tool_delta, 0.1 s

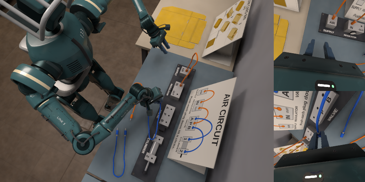R 72 869 362, 50 86 15, -80 52 -30, 12. L 134 866 696, 55 79 -26, -42 0 -91, 32. Base. Camera 1836, -5 90 44, 100 5 0

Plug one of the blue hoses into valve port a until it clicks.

R505493501501514476488 L500500500
